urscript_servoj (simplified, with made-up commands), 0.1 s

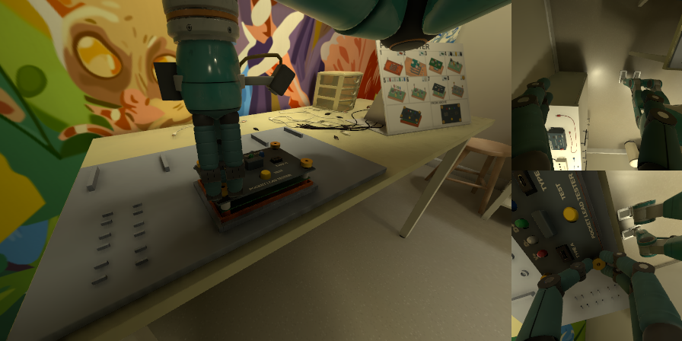R joints 83 54 -58 130 -100 98 108, 359 -109 74, -4 1 -100, -96 28 4, 8, tips 0 -13 145, 12 12 146, -12 13 147. L joints 67 131 -28 95 -55 105 -85, 338 506 386, 0 0 -100, 0 -100 0, 126, tips 0 75 145, 12 -74 147, -12 -74 147. Torso joints 398. Base. Head -31 31. Camera 175 -47 207, 73 -44 -51, -52 -86 0
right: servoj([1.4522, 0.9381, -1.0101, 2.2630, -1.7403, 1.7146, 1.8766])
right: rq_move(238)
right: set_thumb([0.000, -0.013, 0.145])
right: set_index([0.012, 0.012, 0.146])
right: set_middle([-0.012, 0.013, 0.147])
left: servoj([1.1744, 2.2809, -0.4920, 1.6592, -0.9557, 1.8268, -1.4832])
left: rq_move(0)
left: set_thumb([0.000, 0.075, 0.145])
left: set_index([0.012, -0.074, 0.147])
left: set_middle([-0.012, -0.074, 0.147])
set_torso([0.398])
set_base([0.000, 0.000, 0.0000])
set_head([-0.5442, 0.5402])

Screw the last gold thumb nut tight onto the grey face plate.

right: servoj([1.4289, 0.9497, -0.9834, 2.2833, -1.7530, 1.7122, 2.3779])
right: rq_move(255)
right: set_thumb([0.000, -0.003, 0.141])
right: set_index([0.012, 0.005, 0.143])
right: set_middle([-0.012, 0.006, 0.144])
left: servoj([1.1754, 2.2831, -0.4863, 1.6557, -0.9543, 1.8315, -1.4837])
set_torso([0.396])
set_head([-0.5418, 0.5398])
